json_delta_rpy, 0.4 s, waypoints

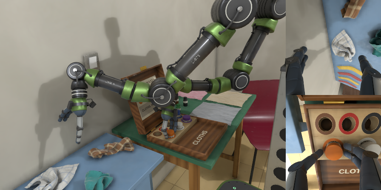R 335 284 830, 0 -2 -100, 21 -98 2, 51, tips 0 -34 145, 12 33 147, -12 34 147. L 532 686 973, 33 34 -88, -94 6 -33, 126, tips 0 75 145, 12 -74 147, -12 -74 147. Base. Camera -220 948 1357, 69 -63 -34, -70 -71 -10

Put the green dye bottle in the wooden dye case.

{"right": {"position": {"x": 0.7, "y": 0.7, "z": 26.1}, "grip": 0.41, "thumb": {"thumb_x": 0.0, "thumb_y": -0.3, "thumb_z": 0.0}, "index": {"index_x": 0.0, "index_y": 0.5, "index_z": 0.0}, "middle": {"middle_x": 0.0, "middle_y": 0.8, "middle_z": 0.0}}, "left": {"position": {"x": 0.0, "y": 0.0, "z": -0.1}, "rotation": {"roll": 0.1, "pitch": -0.1, "yaw": 0.0}}}
